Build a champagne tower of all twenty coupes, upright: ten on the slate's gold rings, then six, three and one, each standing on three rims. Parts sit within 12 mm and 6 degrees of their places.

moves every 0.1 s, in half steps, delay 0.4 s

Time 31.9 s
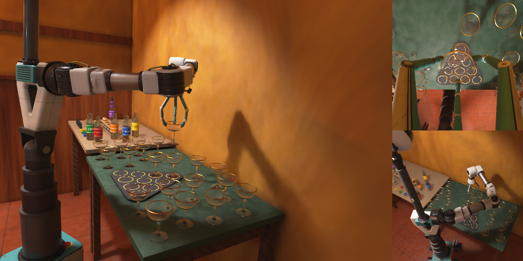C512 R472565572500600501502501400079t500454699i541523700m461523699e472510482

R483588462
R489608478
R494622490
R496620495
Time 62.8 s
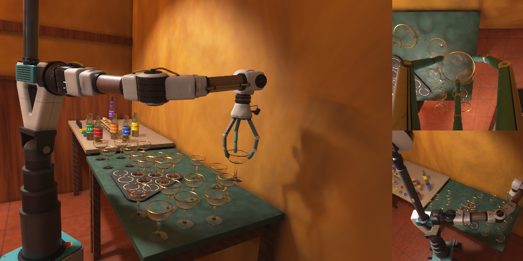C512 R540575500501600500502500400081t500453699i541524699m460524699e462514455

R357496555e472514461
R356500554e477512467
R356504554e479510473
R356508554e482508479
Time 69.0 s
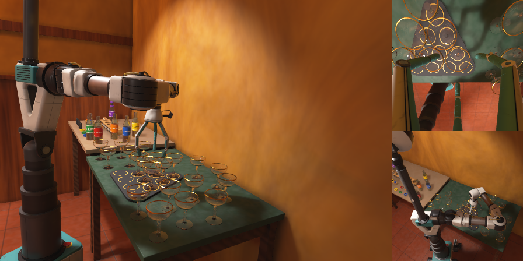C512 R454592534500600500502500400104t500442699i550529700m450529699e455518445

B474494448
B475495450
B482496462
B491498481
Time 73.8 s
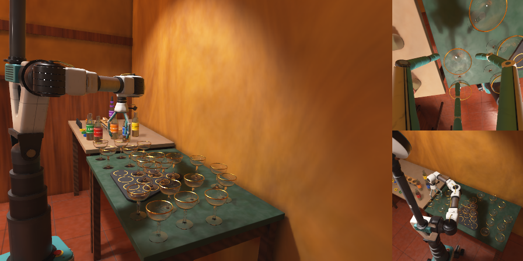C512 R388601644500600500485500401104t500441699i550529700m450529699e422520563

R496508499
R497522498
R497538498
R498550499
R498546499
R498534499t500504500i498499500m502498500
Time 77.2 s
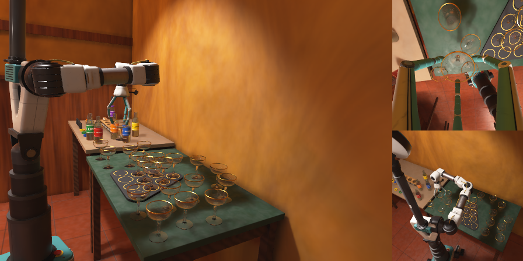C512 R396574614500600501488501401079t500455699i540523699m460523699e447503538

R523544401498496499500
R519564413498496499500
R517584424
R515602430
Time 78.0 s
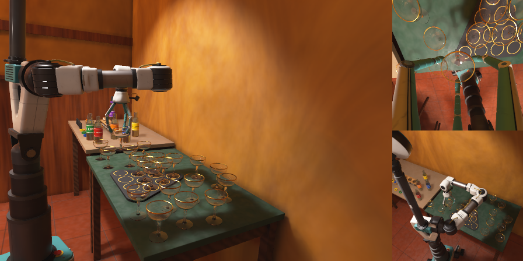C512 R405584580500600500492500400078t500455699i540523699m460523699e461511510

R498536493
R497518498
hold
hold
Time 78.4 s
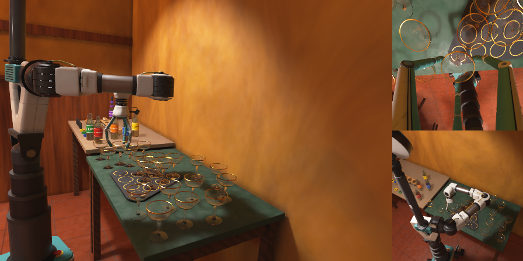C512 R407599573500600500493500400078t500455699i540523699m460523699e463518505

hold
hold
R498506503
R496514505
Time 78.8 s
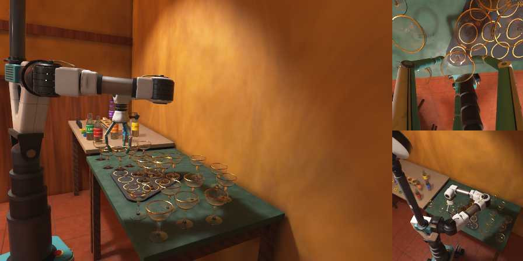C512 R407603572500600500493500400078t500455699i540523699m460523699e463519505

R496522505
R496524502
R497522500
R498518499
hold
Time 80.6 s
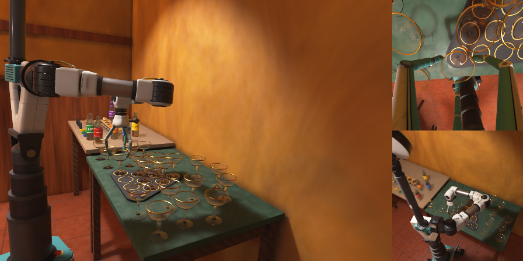C512 R407608573500600500493500400087t500451699i543525699m457525699e462522506

R445434566e476466581
R424450588500498500500e461474610
R414464605500496500500e447480624
R406480612500494500500
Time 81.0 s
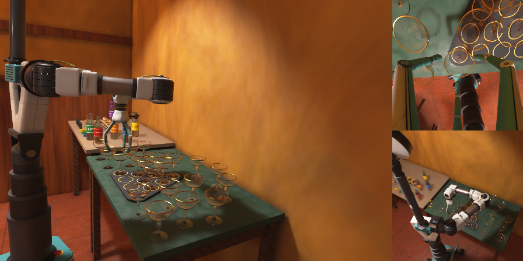C512 R405599576500600500493500400096t500445699i547527699m453527699e462518508

R403488615500494500500
R400496615500494500500
R402500616501494498500
R401504618503494500500
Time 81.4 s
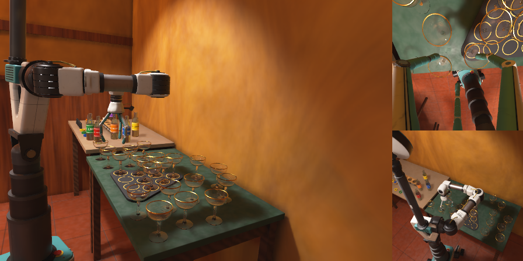C512 R393593591500600500495500400104t500441699i550529699m450529699e454514528

R402506616503494500500
R407510610502494501500
R416514599502494501500
R431524580
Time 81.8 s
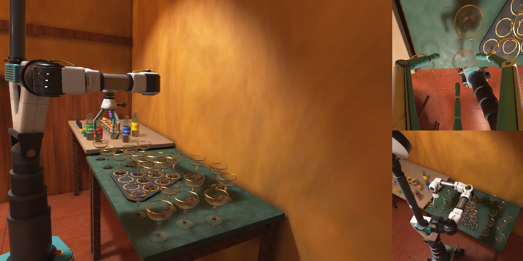C512 R378593609500600499498499400104t500441699i550529699m450529699e440515548

R446532562
R466536539
R481532521
R492522507
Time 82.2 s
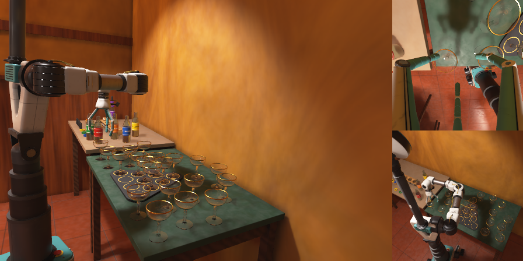C512 R364595626500600499501499400104t500441699i550529699m450529699e425517561

hold
hold
hold
hold
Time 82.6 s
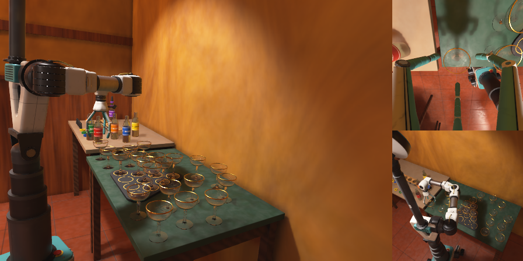C512 R360601631500600499502499400104t500441699i550529699m450529699e419520565

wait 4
R498500499
hold
hold
R496510499
R496522499
R496538499
R498548499
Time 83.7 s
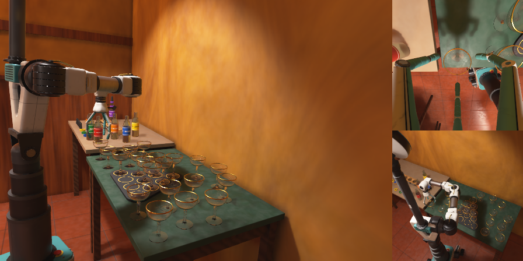C512 R360601631500600500502500400104t500441699i550529699m450529699e420521565

R498546499
R498534499t500504500i498498500m503499500
R497520500t500509500i493495500m508496500
R497510500t500513500i490494500m511494500
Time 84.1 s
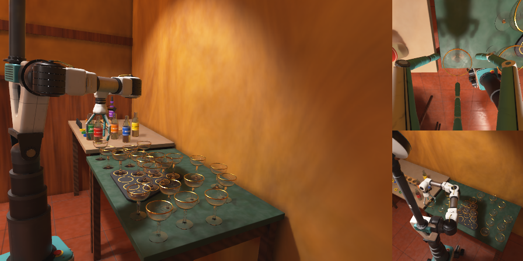C512 R360605631500600500502500400104t500441699i550529699m450529699e419523565

Rt500511500i490494500m510494500
Rt500505500i494497500
Rt500507499i491495499m509494499
Rt500512499i485491498m515491498
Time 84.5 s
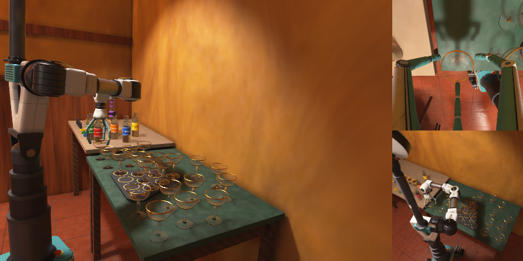C512 R360611631500600500502500400092t500448699i546526699m455527699e419526565

hold
hold
R498488499m514491498
R498472499
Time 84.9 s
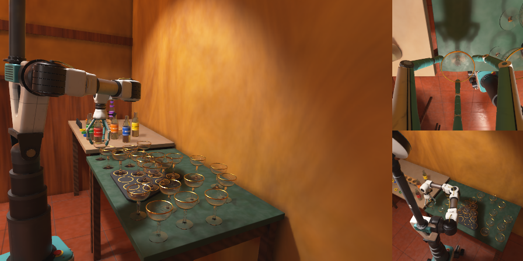C512 R360611631500600500502500400081t500454699i541524699m460524699e419526565

R503444493
R508418483
R517394472
R524382463
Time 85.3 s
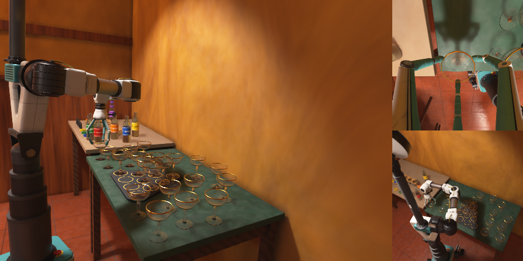C512 R360610631500600500502500400080t500454699i541524699m460524699e419525564

R528382458
R532392454
R537404447
R546414437
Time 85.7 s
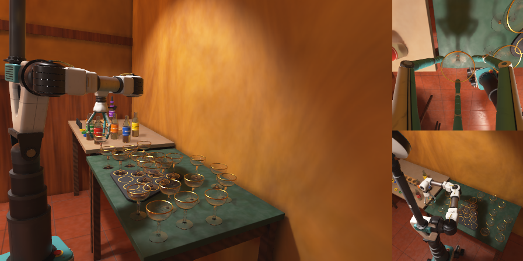C512 R363596627500600500502500400080t500454699i541524699m460524699e423518562

R556426424
R563436412
R570450402
R575460396
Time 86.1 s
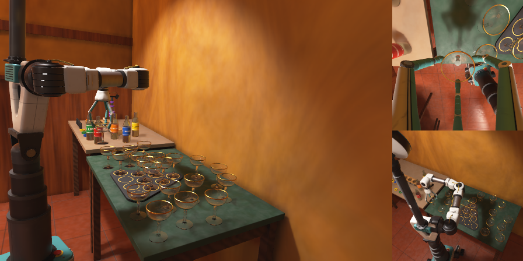C512 R369580619500600500502500400080t500454699i541524699m460524699e431509556

R579470392
R581478386
R582482384
R584484382498500499500e565498370
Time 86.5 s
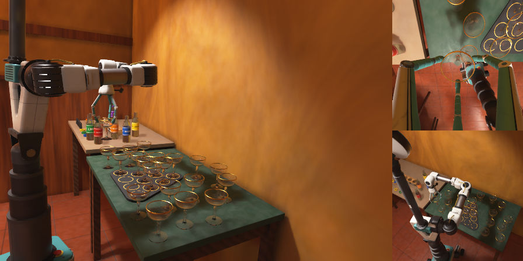C512 R380571605500600501502501400080t500454699i541524699m460524699e444505543

R584486382e560500361
R584490382e552504355
R580494387e543508353
R576502392e535512351
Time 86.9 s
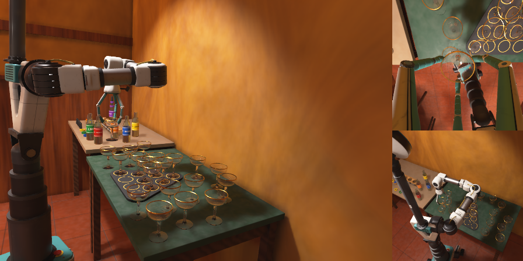C512 R393568587499600501502501400080t500454699i541524699m460524699e455505524

R570512400
R564522410
R551536426
R539548442
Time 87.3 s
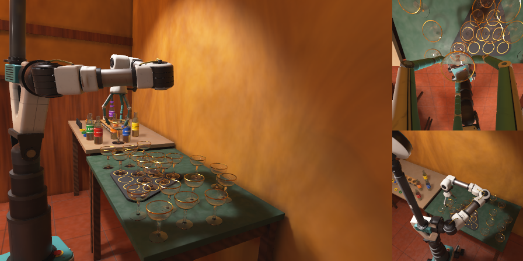C512 R407568569500600501502501400080t500454699i541524699m460524699e463505501

R527566460
R514582476
R507602488
R501614496
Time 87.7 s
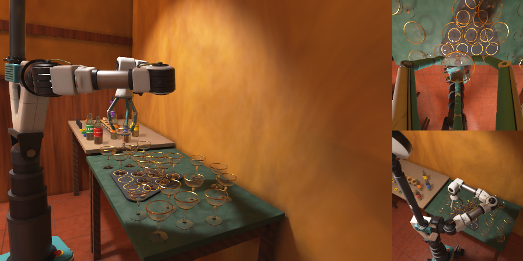C512 R416573556500600500502500400080t500454699i541524699m460524699e465509482

R497610498
R497596498e499536492
R496570499
R497546500
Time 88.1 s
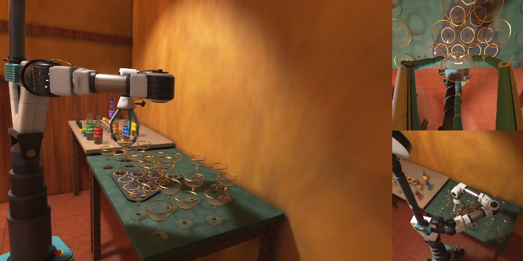C512 R419588553500600500502500400080t500454699i541524699m460524699e465517478

R497524500m513490498
hold
hold
hold
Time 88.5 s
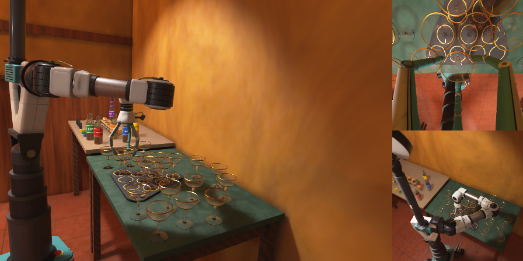C512 R419601553500600500502500400080t500454699i541524699m460524699e465522478

hold
R496506502
R496516505
R496524505
R498524503
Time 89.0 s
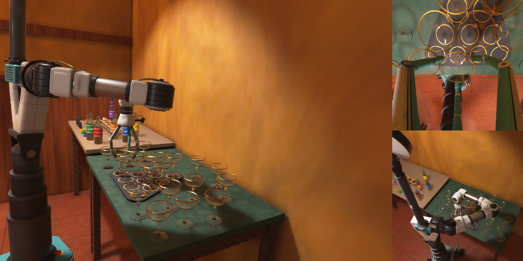C512 R419603552500600500502500400080t500454699i540523699m460523699e465522478

R497522500
R497516500
R497510500
hold
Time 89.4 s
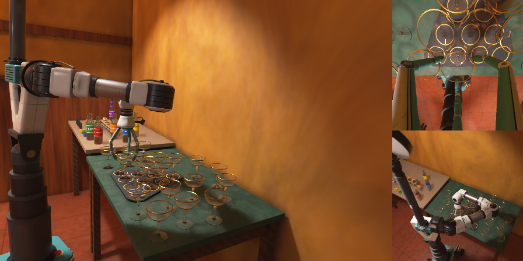C512 R418606553500600500502500400080t500454699i540523699m460523699e465524479

hold
Rt500508499i490493499m511493499
R497500500t500503500i497498500m504498500
Rt500499500i501500500m499500500
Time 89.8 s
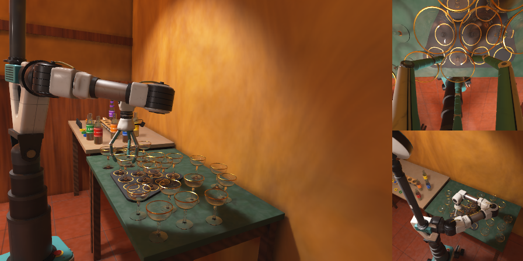C512 R419608553500600500502500400080t500454699i540524699m460523699e465525479

R497498500t500499500i501501500m499500500
Rt500498500i501501500m498500500
R497494498t500497500i502501500m498501500
R497486498t500495500i504502500m496502500
R497474500
R492454507i502501500
R485438516t500498500i502501500m498501500
R468432536t500494500i505503500m495503500
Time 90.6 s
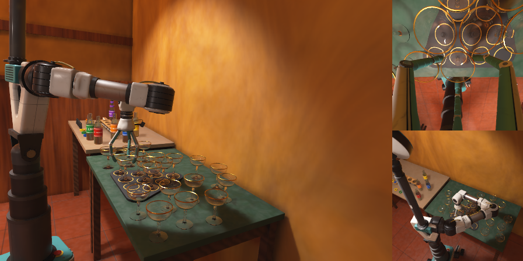C512 R418608553500600500502500400088t500450699i544526699m457525699e465525479

R452434557
R434446580e493478615
R421460596
R412476604
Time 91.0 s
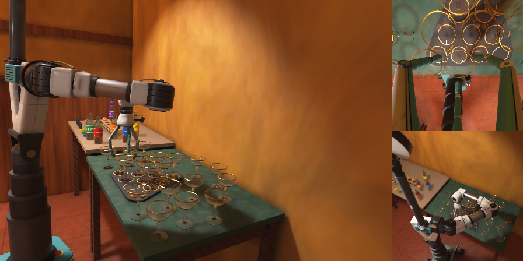C512 R417600555500600500502500400096t500446699i547527699m453527699e465522481

R407490607
R405498609
R407504607
R412510604
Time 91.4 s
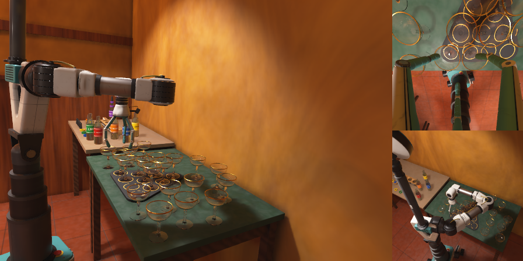C512 R406593569500600500502500400103t500442699i550529699m450529699e463519502

R420516594
R433526577
R449534557
R468536533
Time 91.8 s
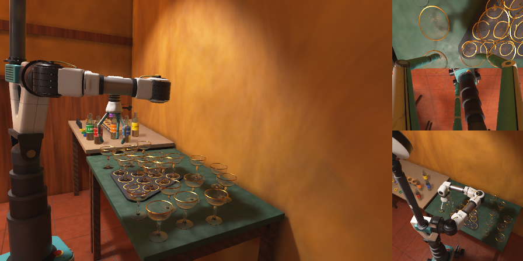C512 R392594586500600499502499400103t500442699i550529699m450529699e455520525

R482532516
R492520507
R496510502
hold
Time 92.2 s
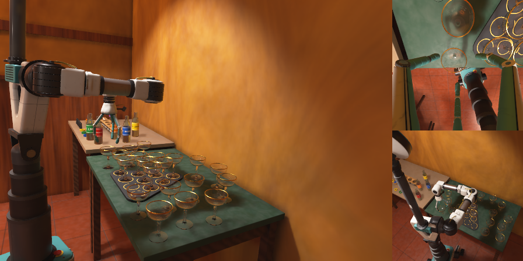C512 R383598597500600499502499400103t500442699i550529699m450529699e448523537

hold
hold
R497510500
R497522500e502504497
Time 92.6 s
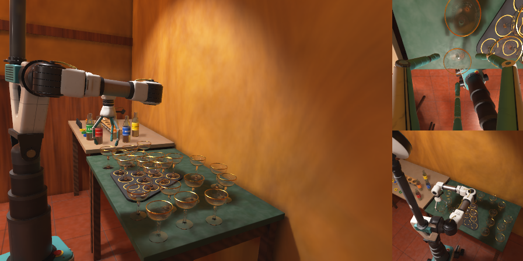C512 R383601598500600500502500400103t500442699i550529699m450529699e448525538

R497540500e498514499
R497548500
R497546500
R498534499t500504500i498498500m503499500
R497520498t500509500i493496500m508496500
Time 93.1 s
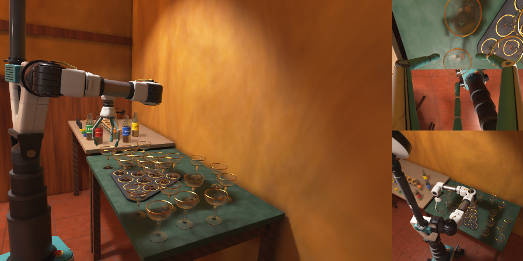C512 R383603597500600500502500400103t500442699i550529699m450529699e448526538

R497510500t500513500i490494500m511494500
R497504500t500511500i489494500m510494500
Rt500503500i496498500m504497500
Rt500506499i492495499m509495499
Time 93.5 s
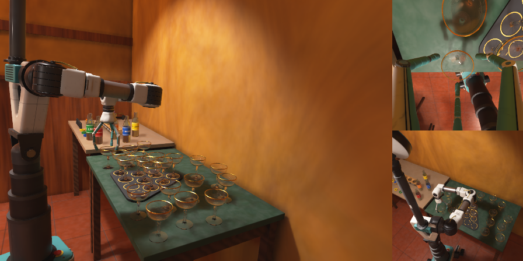C512 R383610597500600500502500400100t500444699i550529699m451528699e447529537

Rt500511499i485491498m515491498
hold
Rt500511499
R497496500
